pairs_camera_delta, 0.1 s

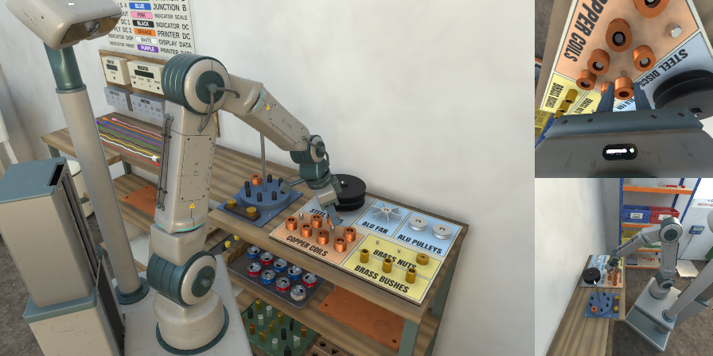R 180 106 1034, 37 79 49, -12 -48 87, 32. Base. Camera 668, -4 -87 -49

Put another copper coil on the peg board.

position x=+0 y=+13 z=+8 grip=-12 | base forward=+0 left=+0 turn_left=+0.0
